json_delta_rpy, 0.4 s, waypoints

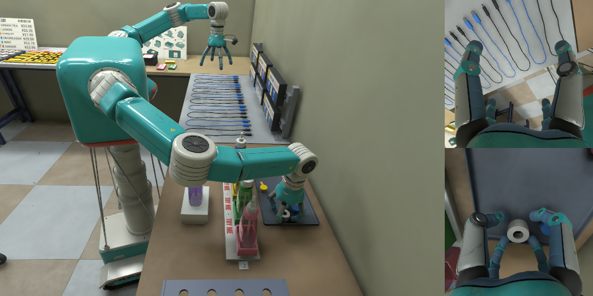R 481 -556 19, 0 0 -100, 60 -80 0, 49, tips 0 -31 123, 31 0 123, 0 31 123, -31 0 123. L 463 139 293, 0 0 -100, 0 -100 0, 126, tips 0 73 123, 73 0 123, 0 -73 123, -73 0 123. Base. Camera 118 -954 602, 28 77 -57, 95 -31 5

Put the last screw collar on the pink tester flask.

{"right": {"position": {"x": 0.1, "y": -0.1, "z": 0.2}, "grip": 0.28, "thumb": {"thumb_x": 0.0, "thumb_y": 8.7, "thumb_z": 0.0}, "index": {"index_x": -6.5, "index_y": 0.0, "index_z": 0.0}, "middle": {"middle_x": 0.0, "middle_y": -6.5, "middle_z": 0.0}, "ring": {"ring_x": 6.8, "ring_y": 0.0, "ring_z": 0.0}}, "left": {"position": {"x": 0.1, "y": -0.1, "z": 0.0}}}
